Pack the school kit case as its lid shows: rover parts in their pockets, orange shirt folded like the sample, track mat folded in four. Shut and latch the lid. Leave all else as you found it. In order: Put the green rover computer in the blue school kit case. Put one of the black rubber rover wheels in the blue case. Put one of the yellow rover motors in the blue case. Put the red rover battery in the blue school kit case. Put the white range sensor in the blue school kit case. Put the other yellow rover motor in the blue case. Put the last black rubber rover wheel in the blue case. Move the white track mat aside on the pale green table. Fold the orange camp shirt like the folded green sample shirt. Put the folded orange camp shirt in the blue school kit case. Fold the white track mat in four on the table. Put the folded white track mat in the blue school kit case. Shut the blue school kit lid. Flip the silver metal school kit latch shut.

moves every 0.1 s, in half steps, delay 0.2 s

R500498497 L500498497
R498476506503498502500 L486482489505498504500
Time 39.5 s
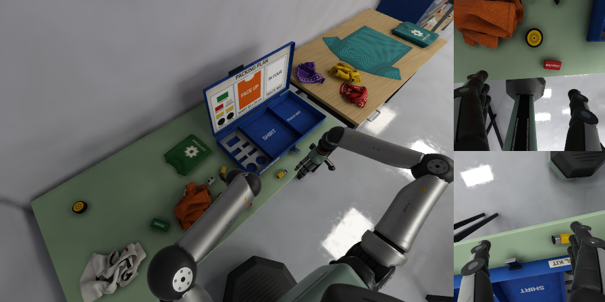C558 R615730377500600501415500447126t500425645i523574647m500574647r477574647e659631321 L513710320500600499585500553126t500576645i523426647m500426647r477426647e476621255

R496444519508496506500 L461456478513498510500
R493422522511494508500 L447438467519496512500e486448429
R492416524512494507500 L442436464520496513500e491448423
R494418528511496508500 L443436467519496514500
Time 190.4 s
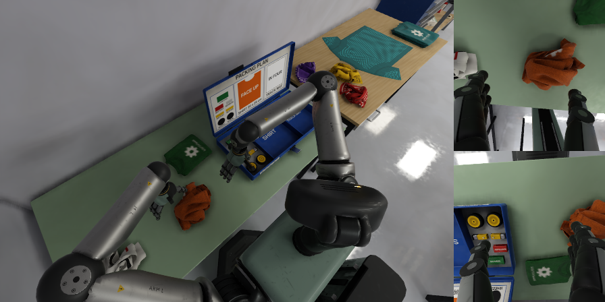C558 R510708357500600500426500433126t500425645i523574647m500574647r477574647e573613382 L441708315500600499574500567126t500576645i523426647m500426647r477426647e425610244

B508560502
B508556502
B507550502
B506545501
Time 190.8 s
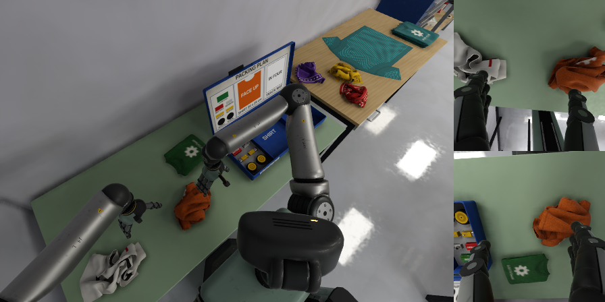C558 R486708342500600500426501433126t500425645i523574647m500574647r477574647e549613367 L417708299500600499574500567126t500576645i523426647m500426647r477426647e403610228

B505537501
B504530501
B503523501
B502516501
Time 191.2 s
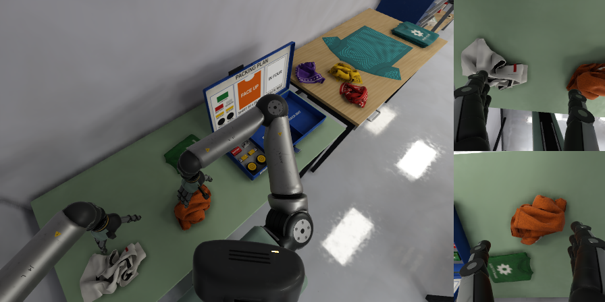C558 R470708331501600500426501432126t500425645i523574647m500574647r477574647e534613357 L401708288500600499574500568126t500576645i523426647m500426647r477426647e388610218

B501508500
hold
hold
hold
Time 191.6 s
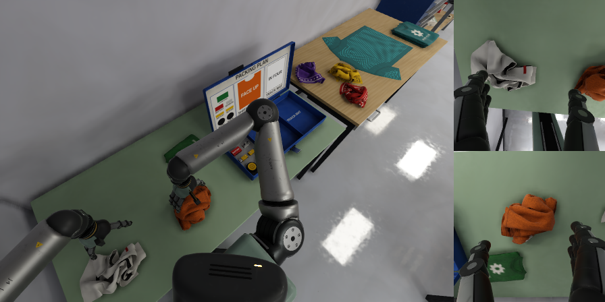C558 R465708328501600500426501432126t500425645i523574647m500574647r477574647e531613355 L396708285500600499573500568126t500576645i523426647m500426647r477426647e385610216

hold
hold
L497508490500486503500
L496516485501474506500
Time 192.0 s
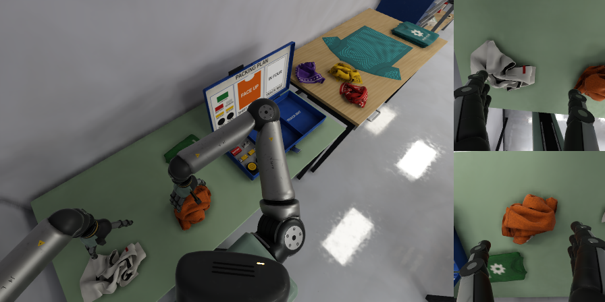C558 R466708328500600500426500432126t500425645i523574647m500574647r477574647e531613355 L397708285500600499573501568126t500576645i523426647m500426647r477426647e385610216

L499518482500470507500
L496518482500470507500
L496520482500470507500
L496520482500470507500
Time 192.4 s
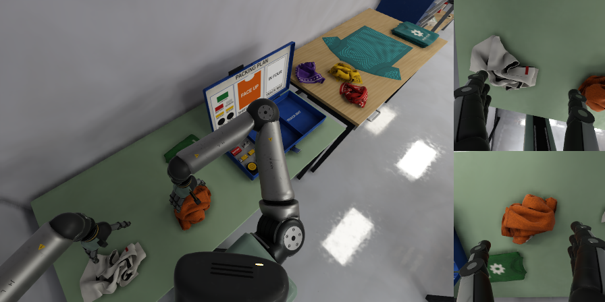C558 R466708328500600500426500432126t500425645i523574647m500574647r477574647e531613355 L396712282496600499559503580126t500576645i523426647m500426647r477426647e383612215

L496518482500468507500
L496518482500470507500
L498520483500470507500
L496518485500470507500
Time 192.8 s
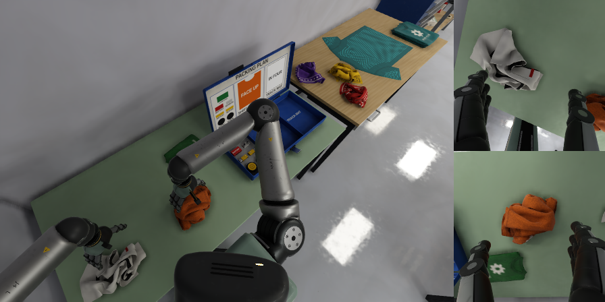C558 R466708328500600500426500432126t500425645i523574647m500574647r477574647e531613355 L394716278491600497538506592126t500576645i523426647m500426647r477426647e382615215

L496518482500470507500e500504510
L496520482500470507500
L496520482500468507500
L496518482500468507500
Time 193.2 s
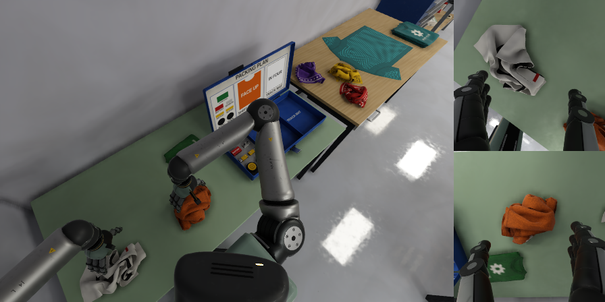C558 R466708328500600500426500432126t500425645i523574647m500574647r477574647e531613355 L393721275487599494516508598126t500576645i523426647m500426647r477426647e381616216

L495518484498470506500
L495520484500470507500
L496520482500470507500
L496518482500470507500
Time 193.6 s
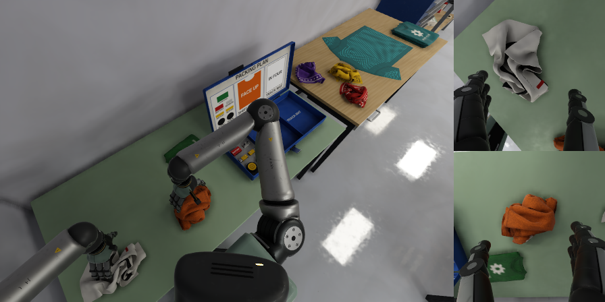C558 R466708328500600500426500432126t500425645i523574647m500574647r477574647e531613355 L391726271484598489491509599126t500576645i523426647m500426647r477426647e380619218

L496518482500470507500
L496520482500470507500
L496526482501470508500e496512512
L494534481503470510500
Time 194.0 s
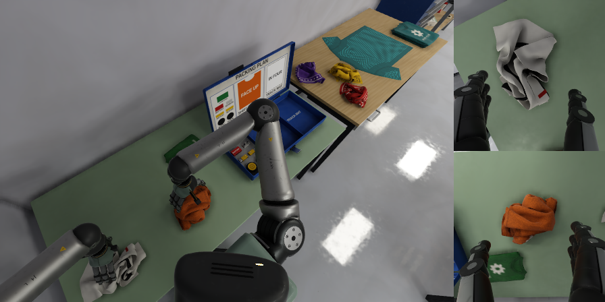C558 R466708328500600500426500432126t500425645i523574647m500574647r477574647e531613355 L390730267482597485468508594126t500576645i523426647m500426647r477426647e379622220

L494536481503472510500
L496536479503472510500
L494536481503472510500
L494532481503474510500
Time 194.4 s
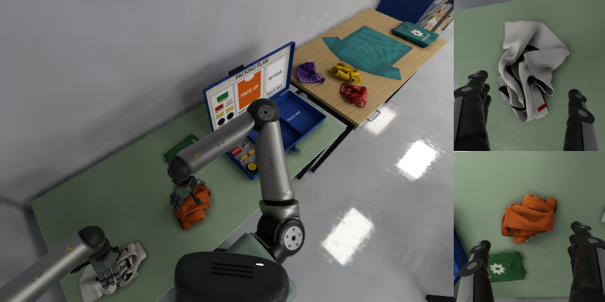C558 R466708328500600500426500432126t500425645i523574647m500574647r477574647e531613355 L388738263479596482447504585126t500576645i523426647m500426647r477426647e378626222

L497520488501484506500
hold
hold
hold
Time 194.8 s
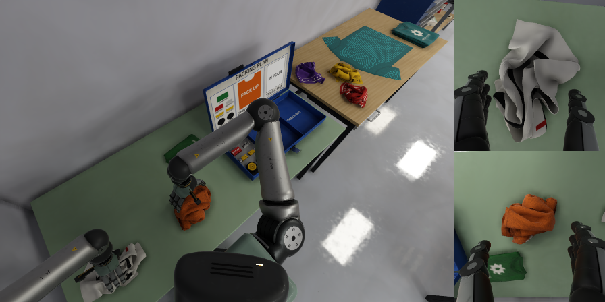C558 R466708328500600500426500432126t500425645i523574647m500574647r477574647e531613355 L387744260477595480435500576126t500576645i523426647m500426647r477426647e377630224

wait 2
L501502498
L501508498
L503510500
L503510500
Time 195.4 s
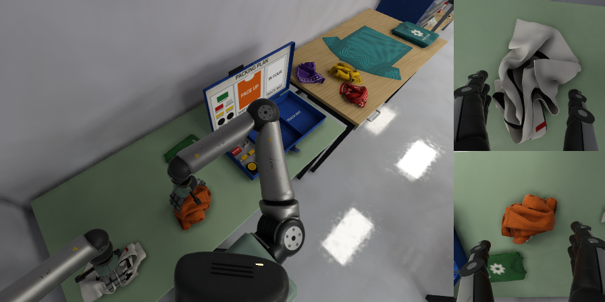C558 R466708328500600500426500432126t500425645i523574647m500574647r477574647e531613355 L387745260477595480435500576126t500576645i523426647m500426647r477426647e377630224

L503510500
L503510500
L501510498
L501510498
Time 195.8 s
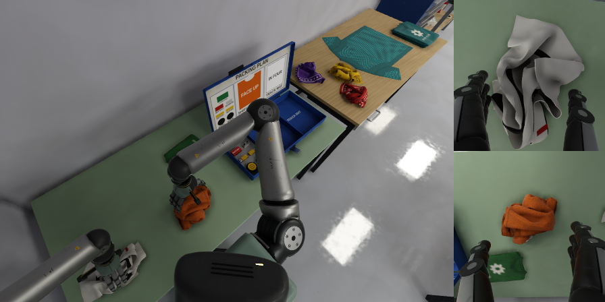C558 R466708328500600500426500432126t500425645i523574647m500574647r477574647e531613355 L387747260477595480435500576126t500576645i523426647m500426647r477426647e377632225

L503510500
L503508500
L501508498
L501510498
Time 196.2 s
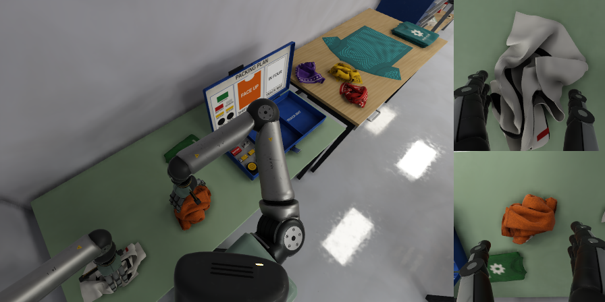C558 R466708328500600500426500432126t500425645i523574647m500574647r477574647e531613355 L387750260477595480435500576126t500576645i523426647m500426647r477426647e376634226

L503510500
L503510500
L503510500
L503510500e501502508
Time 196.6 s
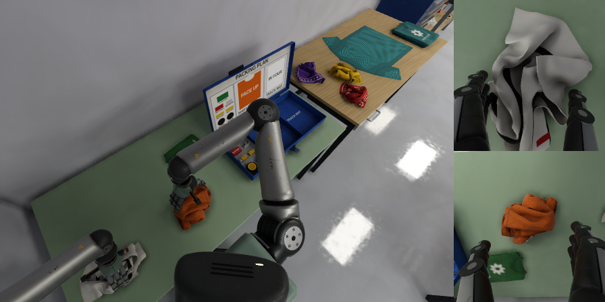C558 R466708328500600500426500432126t500425645i523574647m500574647r477574647e531613355 L387752260477595480435500576126t500576645i523426647m500426647r477426647e376636227

L501510498
L501508498
L503510500
L503510500
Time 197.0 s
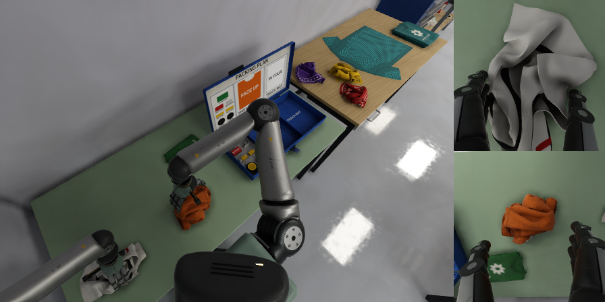C558 R466708328500600500426500432126t500425645i523574647m500574647r477574647e531613355 L388755260477595480435500576126t500576645i523426647m500426647r477426647e376636228

L501510498
L500510500
L501498498
hold
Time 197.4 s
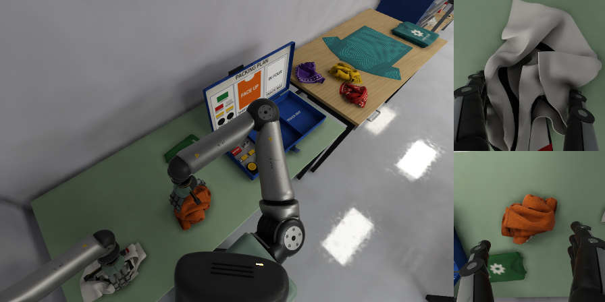C558 R466708328500600500426500432126t500425645i523574647m500574647r477574647e531613355 L388757260477595479435501576126t500576645i523426647m500426647r477425646e376638229

hold
hold
Lr500502500
hold
Lt500499500i500501500m500501500
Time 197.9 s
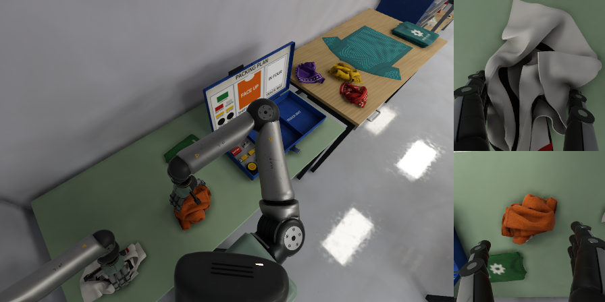C558 R466708328500600500426500432126t500425645i523574647m500574647r477574647e531613355 L388756260477595479435501576126t500576645i523426647m500426647r477426646e376638229

Lt500495500i500504500m500504500r500505501
L503496500i500505500m500505500r500506501
Lm500504499r500506500
Lt500497499i500503499m500504500r500505500
Lt500497499i500503499m500505500r500505500
Lt500497499i500504499m500505500r500505500
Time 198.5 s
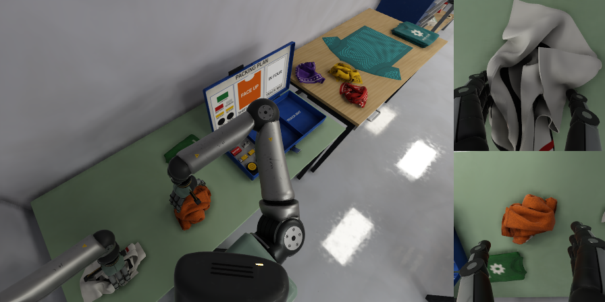C558 R466708328500600500426500432126t500425645i523574647m500574647r477574647e531613355 L388756260477595480435500576121t500571646i523431647m500432647r477432647e376638229

Lt500497500i500505500m500505500r500505500
Lt500496500i500505500m500505500r500505500
Lt500496500i500505500m500505500r500505500
Lt500496500i500505500m500505500r500505500
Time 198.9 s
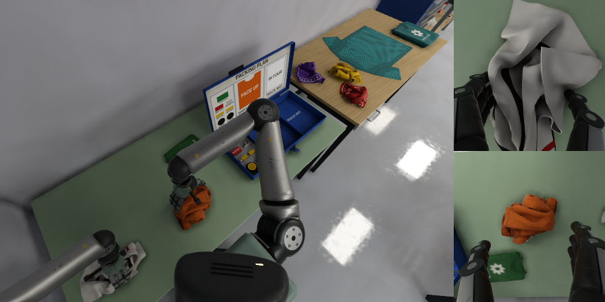C558 R466708328500600500426500432126t500425645i523574647m500574647r477574647e531613355 L388756260477595480435500576111t500567645i523437646m500438647r477438647e376638229

Lt500496500i500505500m500505500r500505500
Lt500496500i500506500m500505500r500505500
Lt500496500i500506500m500505500r500505500
Lt500496500i500506500m500505500r500506500
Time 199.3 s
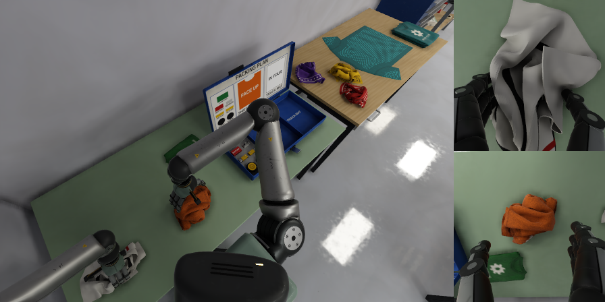C558 R466708328500600500426500432126t500425645i523574647m500574647r477574647e531613355 L388756260477595480435500576100t500562645i523443646m500444647r477443646e376638229

Lt500496500i500506500m500505500r500506500
Lt500496500i500506500m500505500r500506500
Lt500495500i500506500m500505500r500506500
Lt500495500i500506500m500505500r500506500
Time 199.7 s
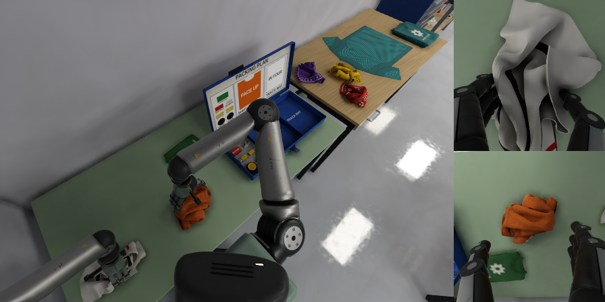C558 R466708328500600500426500432126t500425645i523574647m500574647r477574647e531613355 L388756260477595480435500576090t500558645i523450646m500450646r477450646e376638229

Lt500494500i500506500m500505500r500506500
Lt500494500i500505500m500505500r500505500
Lt500494500i500505500m500505500r500505500
Lt500494500i500505500m500505500r500505500
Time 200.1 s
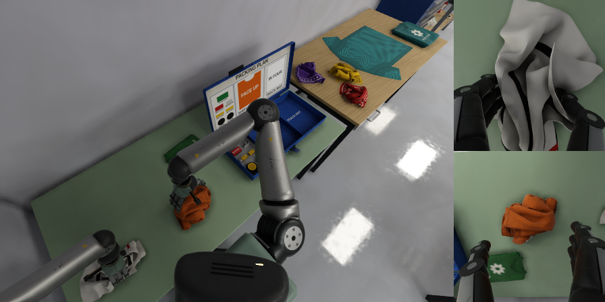C558 R466708328500600500426500432126t500425645i523574647m500574647r477574647e531613355 L388756260477595480435500576079t500553645i523457646m500456646r477456646e376638229

Lt500495500i500505500m500505500r500505500
Lt500495500i500505500m500505500r500505500
Lt500495500i500505500m500505500r500505500
Lt500495500i500505500m500505500r500505500
